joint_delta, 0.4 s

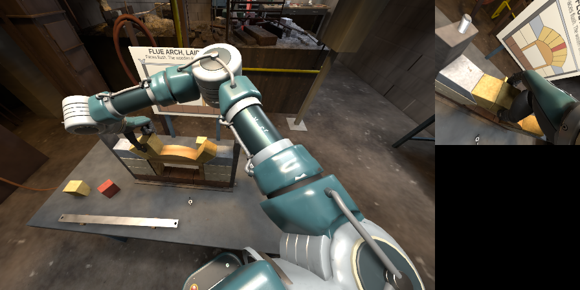R joints 105 7 -108 83 76 -100 103, 574 13 281, -15 -20 -97, 82 -57 -1, 59, tips 14 10 125, 24 83 126, 6 84 125, -10 42 56, -22 42 51. Torso joints 683. Base. Camera 123 -39 682, 58 -32 -75, -48 -88 0

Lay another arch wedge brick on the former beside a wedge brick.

R534518518521511495460524t501489500i500512500m500512500r500499508l500498506 B500500500
